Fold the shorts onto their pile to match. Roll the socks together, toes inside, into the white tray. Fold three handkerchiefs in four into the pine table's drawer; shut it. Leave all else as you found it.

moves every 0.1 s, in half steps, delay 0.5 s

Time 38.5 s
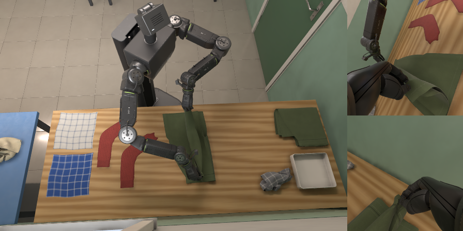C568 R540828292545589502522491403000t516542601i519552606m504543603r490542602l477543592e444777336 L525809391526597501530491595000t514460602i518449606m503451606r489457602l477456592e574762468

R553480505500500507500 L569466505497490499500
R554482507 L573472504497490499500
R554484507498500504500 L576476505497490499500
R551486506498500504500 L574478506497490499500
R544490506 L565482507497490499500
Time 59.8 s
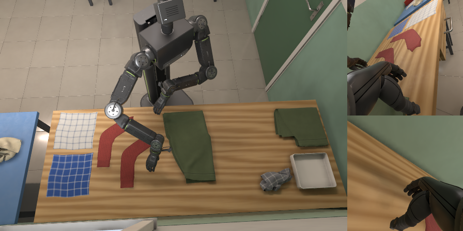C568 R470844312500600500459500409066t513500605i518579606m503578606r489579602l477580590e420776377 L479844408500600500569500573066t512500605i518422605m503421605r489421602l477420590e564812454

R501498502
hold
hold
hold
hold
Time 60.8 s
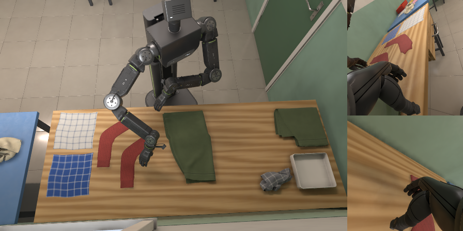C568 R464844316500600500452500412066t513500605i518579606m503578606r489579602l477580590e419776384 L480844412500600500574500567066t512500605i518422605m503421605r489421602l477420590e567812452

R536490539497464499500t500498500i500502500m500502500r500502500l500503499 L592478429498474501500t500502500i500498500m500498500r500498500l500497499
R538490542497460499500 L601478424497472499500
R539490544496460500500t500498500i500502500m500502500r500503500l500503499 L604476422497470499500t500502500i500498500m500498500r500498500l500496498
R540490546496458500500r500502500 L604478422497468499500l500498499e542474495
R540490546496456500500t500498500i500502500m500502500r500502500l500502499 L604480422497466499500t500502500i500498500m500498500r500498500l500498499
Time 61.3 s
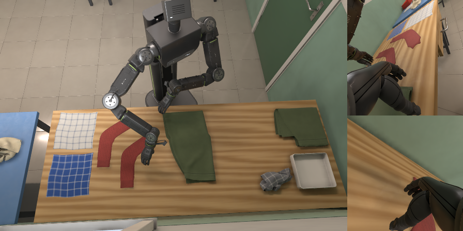C568 R467843320500600499462499407070t513498604i518581606m503581606r489581602l477580590e417775385 L488842405499600500568501573070t512502604i518420605m503419605r489419602l477420590e573811452

R539492544496454500500 L601484424498466501500
R538494542496454500500t500498500i500501500m500502500r500502500l499502499 L598486426496468500500i500498500m500498500r500497500l500499499
R538498542496456500500 L591492430496468500500
R538500542497458499500t500499500i500501500m500502500r500502500l500502499 L586498433497470499500t500501500i500499500m500498500l500499499
R538504542497456499500l500502499 L583506437497470499500l500500501
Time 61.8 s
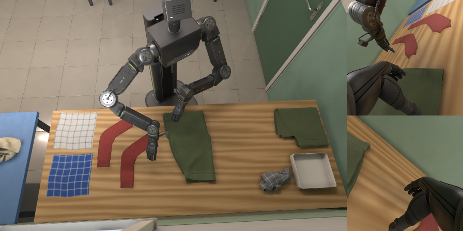C568 R476842329500600496493496400076t512495604i518584606m503584606r489584602l477583588e413773388 L511838387499600499550502587076t512505604i518416605m503417605r489416602l477416588e584806452

R538510542496454498500t500499500i500502500m500502500r500502500 L583514437497470499500t500502499i500499499m500498500r500498500l500500501
R539514544496452498500t500499500l500501499 L583522437497470499500l500499500
R537518545496452498500t500498499i500502499m500502499r500502500l500501499 L580526439497470499500t500502499i500498499m500498500l500498499e493488485
R536520543498452497500 L575528442497470499500
R534518540498456497500t500498499i500502499m500502499r500502500l499503498 L567528449497472499500
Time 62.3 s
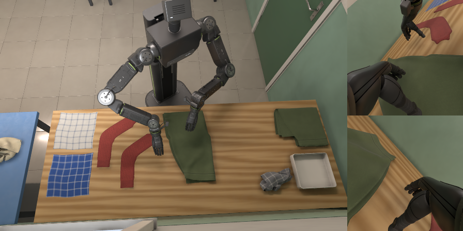C568 R483841337501600493522493403080t512493604i518586605m503586606r489586602l476584588e411771389 L529836372499600497530503595080t512507604i518414605m503414605r489413602l477415587e587803452

R528516534498462497500 L556524458497476499500t501502500i500495498m500498500r501498500l500499499
R522512529496470498500m501501501 L544520468497482499500
R513508518 L528512480497488499500
R508502509499492498500
hold
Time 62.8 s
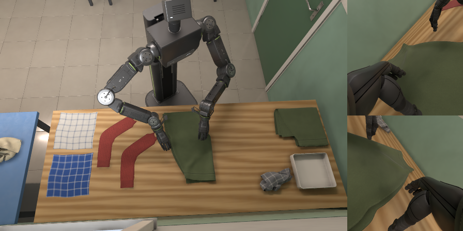C568 R491844345505599491554490416080t512491604i518587605m503588605r489589602l477584588e410772390 L547840359499600496509504600081t512509603i518416606m503412605r489411602l476413586e587801449

hold
hold
hold
hold
hold
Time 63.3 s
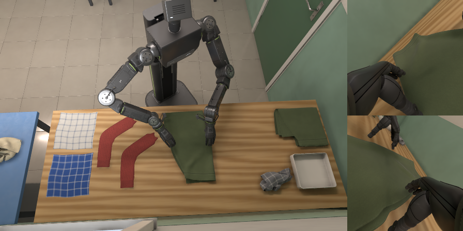C568 R495847350508599491569488429080t512490603i518589604m504590606r489590602l477585587e410773390 L556844352500600495496505600081t513511603i518414605m503410605r490409602l477415587e584800447

hold
hold
Rl500502499
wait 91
R502504503 L501506502
R502510503501500502500 L501512502
R502518503 L501520502
R504522502502500503500 L502526503502500499500
R504524502 L502530503
R504524502 L502530503
R504524502501500502500 L501528502
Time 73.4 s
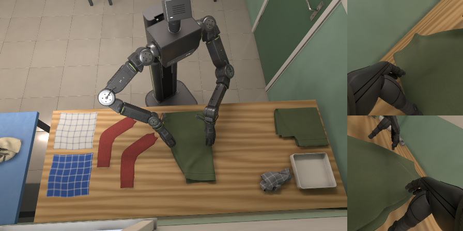C568 R495847350509599491569488429080t512490603i518589604m504590606r489590602l476588586e411773390 L556845352500600495496505600081t513511603i518414605m503410605r490409602l477415587e584800447

R504522502 L501528502501500502500
R504520502501500502500 L499524503
R504514502501500502500 L500520504
R502508503 L500510504500500500500
L502506503r499501500
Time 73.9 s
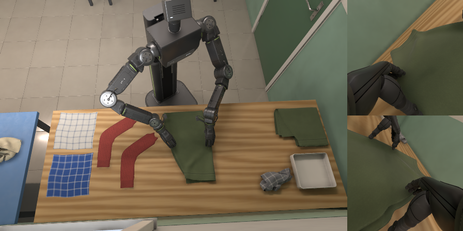C568 R496852350507599492569490429080t512490603i518589604m504590606r489590602l476588586e413776389 L556851352501600496496504600081t513511603i518414605m503410605r490409602l477415587e582802447

Rt501500500
Rm499500499 Lm501501500
Lt500499500
Lr498501500
Rt502500500
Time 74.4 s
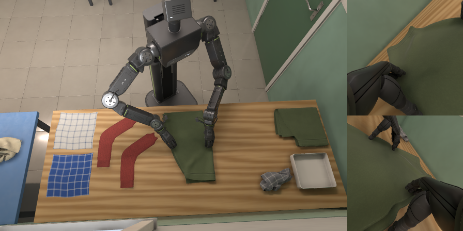C568 R497855350506600493570491429080t512490603i518589604m504590606r489590602l476588586e414778389 L556855352500600496496504600081t513511603i518414605m503410605r490409602l477415587e581803447

Lr498501500
hold
Rt503500500
Rt503501500 Lm499501501r500501500
Lt500498501
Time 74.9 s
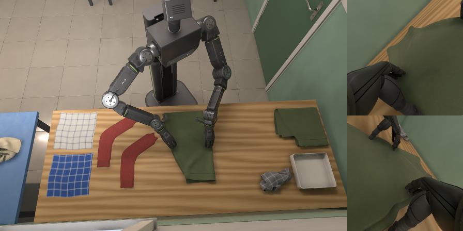C568 R497856351506600494570492429080t512490603i518589604m503590605r489590602l476588586e414778389 L556855352500600496496504600081t513511603i518414605m504410605r490410602l477415587e580803447

Rt504502500
Rt504503501 Lr500502501
Rt504504501 Lt501498500
Rt504503501 Lt501498500
Lr500501501
hold
Lt501497501m499501500
Rt505503501
Rm501500501 Lt501496501
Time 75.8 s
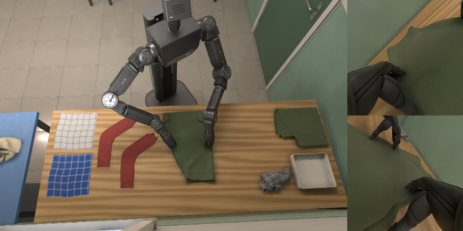C568 R496856351506600494570492429080t512490602i518589604m503590605r489590602l476588586e414778389 L556855352500600496496504600081t512511603i518414605m503410606r489410602l477414587e580803447

Lr501500500
Rt505506502i500499501m500496501r500497500l500498501 Lt501493501i500499500m500504499r501502500l500501500
Rt505504501m500498500r500498500l500499500 Lt500496501m500503500l500499500
R503502501t505507502i500497501m500495500r500496500l500498501 Lt500495501i500501500m500505500r500504499l500501500
Rt505506502r500499500 Li500501500r500502499l499499500
R503502498i500497501m500495500r500497500l500499501 Lt500495501i500501500m500505500r500502500l500501501
Rt504507502l500499501 Lt500494502i500501500m500505500l500502501
R505502497498500497500t503507502r500500499l500501499 Li500502500m500504500l500499499
Rt500508502m500499500r500496500l500498501 Lt499495502i500503500m500504500r500502500l500501501
